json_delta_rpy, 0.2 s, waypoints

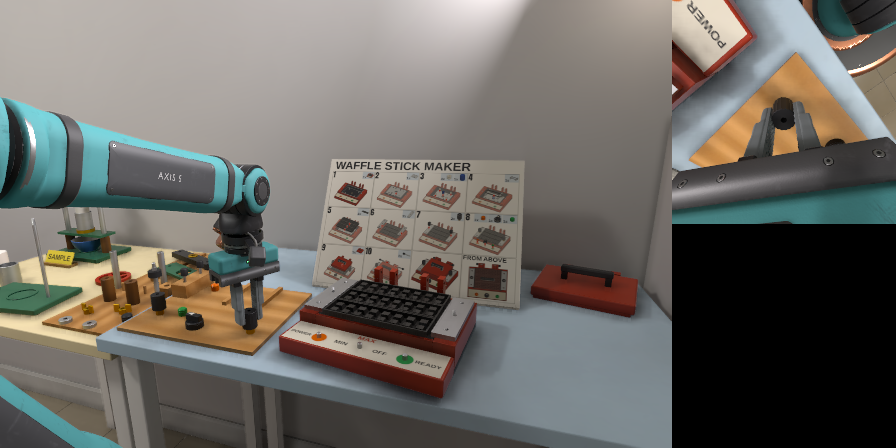R 303 -52 38, 0 0 -100, -74 67 0, 23. Camera -349 -310 368, 96 14 -24, 14 -99 -2

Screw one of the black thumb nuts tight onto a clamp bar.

{"arm": {"position": {"x": 11.0, "y": -18.0, "z": 29.4}, "rotation": {"roll": 0.0, "pitch": 0.0, "yaw": 5.5}, "grip": 0.00}}
